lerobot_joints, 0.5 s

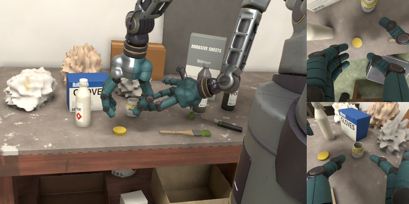R joints 75 56 11 125 133 61 -123, 529 -569 872, 87 -15 -46, -13 -99 6, 90, tips 0 -60 232, 37 161 210, 0 58 235, -37 161 210. L joints -57 75 -23 84 19 28 47, 597 -366 912, 13 -12 -98, -96 -28 -9, 65, tips 0 48 232, 37 -46 234, 0 -46 235, -37 -46 234. Torso joints 228. Camera 272 740 1450, 17 -90 -40, -97 -23 10
{"right_j1.pos": 75.1, "right_j2.pos": 56.0, "right_j3.pos": 10.8, "right_j4.pos": 125.4, "right_j5.pos": 132.9, "right_j6.pos": 61.5, "right_j7.pos": -123.1, "right_grip.pos": 44, "right_thumb_x.pos": 0.0, "right_thumb_y.pos": -60.1, "right_thumb_z.pos": 231.9, "right_index_x.pos": 36.8, "right_index_y.pos": 160.9, "right_index_z.pos": 209.7, "right_middle_x.pos": 0.0, "right_middle_y.pos": 57.8, "right_middle_z.pos": 234.7, "right_ring_x.pos": -36.8, "right_ring_y.pos": 160.8, "right_ring_z.pos": 209.8, "left_j1.pos": -56.8, "left_j2.pos": 75.5, "left_j3.pos": -23.4, "left_j4.pos": 84.2, "left_j5.pos": 18.9, "left_j6.pos": 28.0, "left_j7.pos": 47.1, "left_grip.pos": 32, "left_thumb_x.pos": 0.0, "left_thumb_y.pos": 47.9, "left_thumb_z.pos": 231.7, "left_index_x.pos": 36.8, "left_index_y.pos": -45.8, "left_index_z.pos": 234.4, "left_middle_x.pos": 0.0, "left_middle_y.pos": -45.7, "left_middle_z.pos": 234.6, "left_ring_x.pos": -36.8, "left_ring_y.pos": -45.8, "left_ring_z.pos": 234.2, "t1.pos": 228.1}

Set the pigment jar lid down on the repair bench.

{"right_j1.pos": 75.1, "right_j2.pos": 56.0, "right_j3.pos": 10.8, "right_j4.pos": 125.4, "right_j5.pos": 133.0, "right_j6.pos": 61.5, "right_j7.pos": -123.1, "right_grip.pos": 45, "right_thumb_x.pos": 0.0, "right_thumb_y.pos": -60.5, "right_thumb_z.pos": 231.9, "right_index_x.pos": 36.9, "right_index_y.pos": 165.5, "right_index_z.pos": 205.1, "right_middle_x.pos": 0.0, "right_middle_y.pos": 58.9, "right_middle_z.pos": 234.7, "right_ring_x.pos": -36.9, "right_ring_y.pos": 165.5, "right_ring_z.pos": 205.2, "left_j1.pos": -56.6, "left_j2.pos": 75.7, "left_j3.pos": -23.4, "left_j4.pos": 83.9, "left_j5.pos": 18.9, "left_j6.pos": 28.1, "left_j7.pos": 47.1, "left_grip.pos": 32, "left_thumb_x.pos": 0.0, "left_thumb_y.pos": 48.4, "left_thumb_z.pos": 231.8, "left_index_x.pos": 36.9, "left_index_y.pos": -45.9, "left_index_z.pos": 234.3, "left_middle_x.pos": 0.0, "left_middle_y.pos": -45.5, "left_middle_z.pos": 234.7, "left_ring_x.pos": -36.9, "left_ring_y.pos": -46.1, "left_ring_z.pos": 234.3, "t1.pos": 228.1}
